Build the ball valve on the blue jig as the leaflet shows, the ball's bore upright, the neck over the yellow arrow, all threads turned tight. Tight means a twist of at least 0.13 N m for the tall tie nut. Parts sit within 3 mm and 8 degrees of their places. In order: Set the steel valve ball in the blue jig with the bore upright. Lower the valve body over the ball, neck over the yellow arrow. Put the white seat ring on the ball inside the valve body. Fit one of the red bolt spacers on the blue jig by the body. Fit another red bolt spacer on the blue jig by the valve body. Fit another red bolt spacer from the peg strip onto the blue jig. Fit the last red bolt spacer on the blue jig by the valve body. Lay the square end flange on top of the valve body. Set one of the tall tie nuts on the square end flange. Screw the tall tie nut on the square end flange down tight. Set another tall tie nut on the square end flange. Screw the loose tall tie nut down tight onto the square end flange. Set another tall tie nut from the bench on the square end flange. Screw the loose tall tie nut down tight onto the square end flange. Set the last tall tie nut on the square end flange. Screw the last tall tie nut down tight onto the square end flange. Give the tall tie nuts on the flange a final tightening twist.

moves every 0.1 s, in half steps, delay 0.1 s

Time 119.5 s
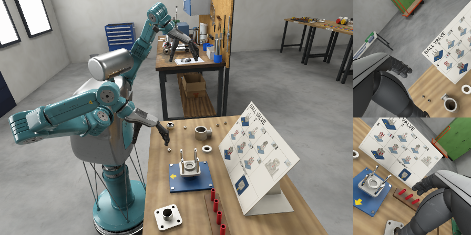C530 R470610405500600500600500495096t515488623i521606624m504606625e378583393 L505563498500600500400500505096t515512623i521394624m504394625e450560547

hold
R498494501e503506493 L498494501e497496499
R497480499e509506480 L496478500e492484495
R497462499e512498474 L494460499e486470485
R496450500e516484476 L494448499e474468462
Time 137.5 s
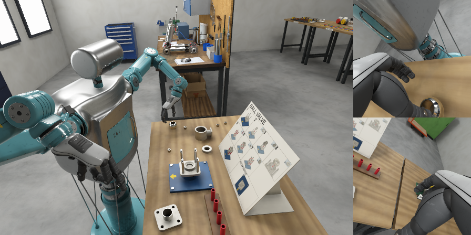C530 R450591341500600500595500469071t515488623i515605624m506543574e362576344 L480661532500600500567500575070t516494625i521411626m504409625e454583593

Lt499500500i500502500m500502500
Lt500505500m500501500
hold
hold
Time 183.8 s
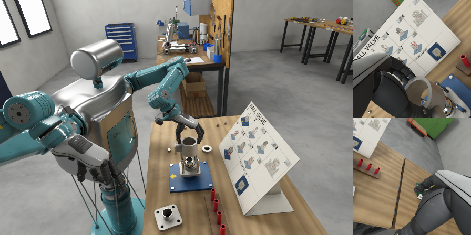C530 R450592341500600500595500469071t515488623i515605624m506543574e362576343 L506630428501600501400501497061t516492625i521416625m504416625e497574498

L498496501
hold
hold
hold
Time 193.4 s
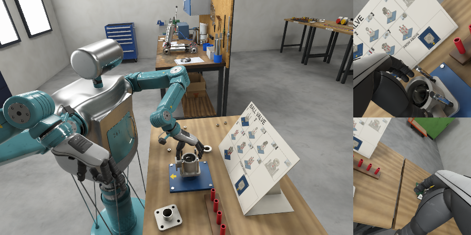C530 R450592341500600500595500469071t515488623i515605624m506543574e362576343 L506649428499600500400500494076t515499625i521407625m504408625e498585495

L507440510
L517456533i500505500m500505500
L534482561t499498500e516482566
L549510586t499498500e521496590
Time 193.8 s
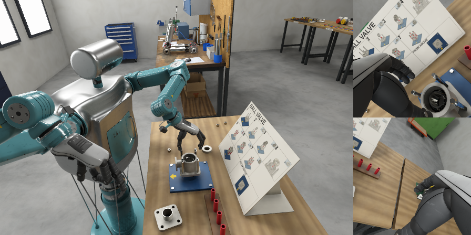C530 R450592341500600500595500469071t515488623i515605624m506543574e362576343 L508639433500600500400500494069t516497625i521413625m504413625e499579500

L558532604e521510606
L560548610500502500500t500498500
L560558610t500498500
L556566603
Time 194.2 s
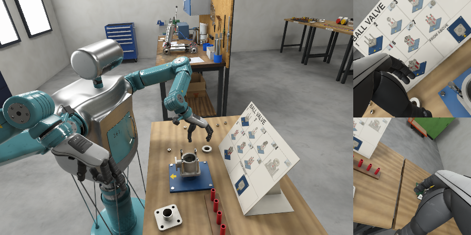C530 R450592341500600500595500469071t515488623i515605624m506543574e362576343 L519645452500600500400500494067t515495625i521413625m504413626e503581522

L551572594t500500499i500502500m500501500e496538588
L539568572t500492500i500507500m500504499e494532560
L523558545t500501500i500501500m500501500e496526537
L510538520t500500499i500498500m500499500
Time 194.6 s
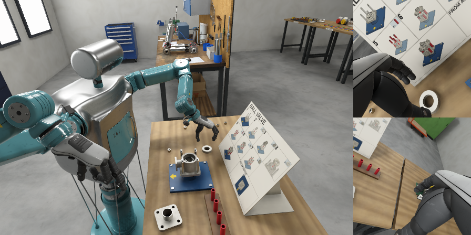C530 R450591341500600500595500469071t515488623i515605624m506543574e362576343 L530661472499600500400499495060t515491625i521417625m504416625e503589540

L504516505t500502500
hold
hold
hold
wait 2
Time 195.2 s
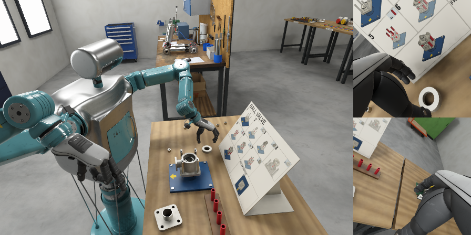C530 R450591341500600500595500469071t515488623i515605624m506543574e362576343 L531664474500600500400500495064t515493625i521414625m504414625e503592542

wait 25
L502512499
L502528499t500498500i500503500m500503500
L502544499t500496500i500505500m500505500
L502550499m500505500
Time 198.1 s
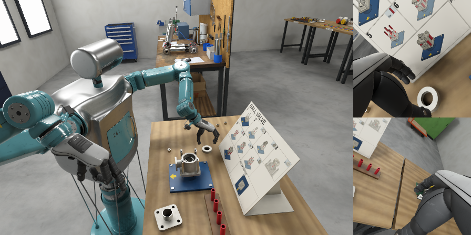C530 R450591341500600500595500469071t515488623i515605624m506543574e362576343 L531667474500600500400500494063t515492625i521415625m504414625e503593541

L502544499t500496500i500505500m500505500
L500532500t500497500
L498516501t500496500
Lt500499500
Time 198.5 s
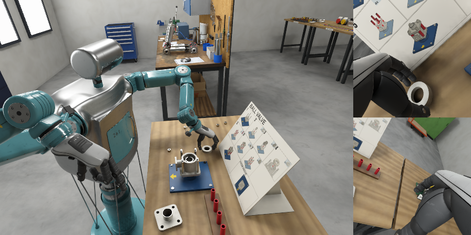C530 R450591341500600500595500469071t515488623i515605624m506543574e362576343 L531676474500600500400500494052t515488625i521421625m504421625e503599540

L500500500t500495499i500504499m500503499
Lt500496500i500503500m500503500
Lt500500499i500505500m500505500
Lt500498500i500501500m500500501
Lt500493499i500503499m500500499
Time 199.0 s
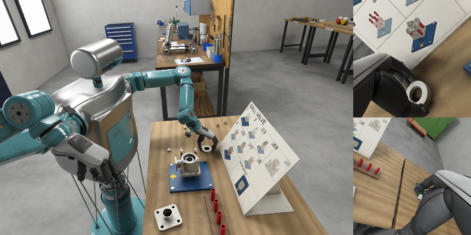C530 R450591341500600500595500469071t515488623i515605624m506543574e362576343 L531676474500600500400500495047t515486624i521424625m504424625e503599540

Lt501487499i500504499m500501499
hold
Li499507500m500504500
hold
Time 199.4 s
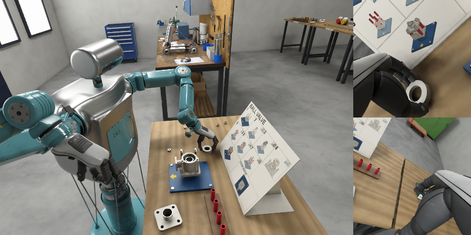C530 R450591341500600500595500469071t515488623i515605624m506543574e362576343 L531676474500600500400500495045t515483624i521423625m504422625e503599540

Lm500505499
hold
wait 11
Lt499490498
hold
